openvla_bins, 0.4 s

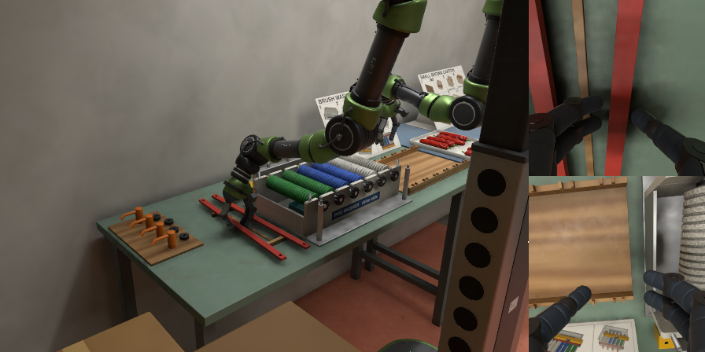R 446 -137 1762, 0 92 39, -76 26 -60, 53, tips 0 -35 145, 12 35 147, -12 35 147. L -80 146 1470, 1 92 39, -81 23 -53, 29, tips 0 24 145, 12 -22 146, -12 -22 146. Base. Camera 719, 0 -92 -39

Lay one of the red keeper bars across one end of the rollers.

128 128 128 128 128 128 108 128 128 128 128 128 128 128 128 128 128 128 128 128 128 128 34 128 124 128 128 133 128 128 133 128 128 128 128
